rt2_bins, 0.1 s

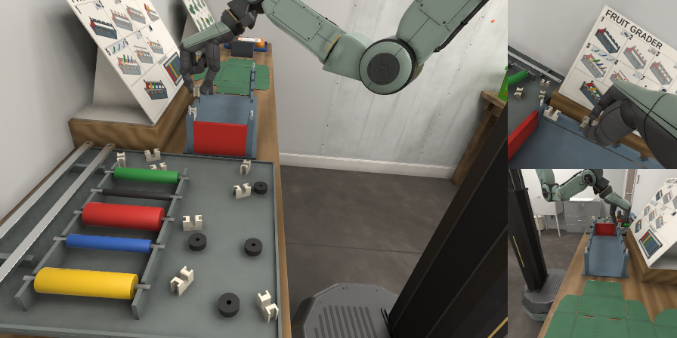R 608 -261 989, 7 14 -99, 100 -7 6, 2, tips 20 41 149, 22 70 150, 9 53 79, -13 51 69. Base. Camera 485 516 1268, -4 -83 -55, -100 0 8

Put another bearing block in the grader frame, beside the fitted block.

0 128 128 126 128 128 129 255 128 128 128 128 128 128 128 128 128 128 128 128 128 128 128
